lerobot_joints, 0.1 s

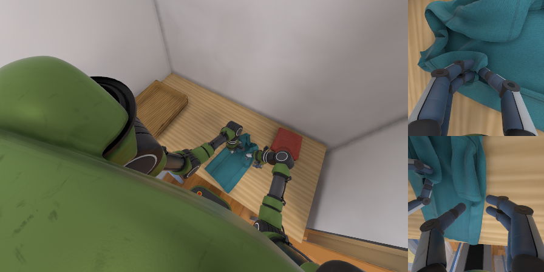R joints -6 0 92 48 -86 96, 463 -79 78, 0 14 -99, -1 -99 -14, 35, tips 0 -27 145, 12 26 146, -12 26 146. L joints -15 11 73 18 -99 3, 518 38 28, 34 -33 -88, -93 5 -37, 4, tips 0 11 146, 12 -11 147, -12 -9 147. Torso joints 749. Base. Camera 87 34 935, 38 25 -89, 55 -84 0
{"right_j1.pos": -6.2, "right_j2.pos": 0.2, "right_j3.pos": 91.8, "right_j4.pos": 47.6, "right_j5.pos": -86.5, "right_j6.pos": 95.8, "right_grip.pos": 28, "right_thumb_x.pos": 0.0, "right_thumb_y.pos": -26.8, "right_thumb_z.pos": 145.1, "right_index_x.pos": 11.5, "right_index_y.pos": 25.7, "right_index_z.pos": 146.1, "right_middle_x.pos": -11.5, "right_middle_y.pos": 25.5, "right_middle_z.pos": 146.1, "left_j1.pos": -14.9, "left_j2.pos": 10.6, "left_j3.pos": 72.8, "left_j4.pos": 17.5, "left_j5.pos": -99.3, "left_j6.pos": 2.6, "left_grip.pos": 3, "left_thumb_x.pos": 0.0, "left_thumb_y.pos": 10.7, "left_thumb_z.pos": 146.1, "left_index_x.pos": 11.5, "left_index_y.pos": -11.3, "left_index_z.pos": 147.1, "left_middle_x.pos": -11.5, "left_middle_y.pos": -8.9, "left_middle_z.pos": 147.2, "t1.pos": 749.3, "forward.pos": 0.0, "left.pos": 0.0, "turn_left.pos": 0.0}

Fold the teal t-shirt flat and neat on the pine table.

{"right_j1.pos": -6.2, "right_j2.pos": 0.2, "right_j3.pos": 91.8, "right_j4.pos": 47.6, "right_j5.pos": -86.5, "right_j6.pos": 95.8, "right_grip.pos": 28, "right_thumb_x.pos": 0.0, "right_thumb_y.pos": -27.4, "right_thumb_z.pos": 145.2, "right_index_x.pos": 11.5, "right_index_y.pos": 25.7, "right_index_z.pos": 146.1, "right_middle_x.pos": -11.5, "right_middle_y.pos": 25.5, "right_middle_z.pos": 146.1, "left_j1.pos": -15.0, "left_j2.pos": 10.5, "left_j3.pos": 72.7, "left_j4.pos": 17.5, "left_j5.pos": -99.1, "left_j6.pos": 2.6, "left_grip.pos": 0, "left_thumb_x.pos": 0.0, "left_thumb_y.pos": 4.3, "left_thumb_z.pos": 145.6, "left_index_x.pos": 11.5, "left_index_y.pos": -4.8, "left_index_z.pos": 146.7, "left_middle_x.pos": -11.5, "left_middle_y.pos": -2.5, "left_middle_z.pos": 146.7, "t1.pos": 749.4, "forward.pos": 0.0, "left.pos": 0.0, "turn_left.pos": 0.0}
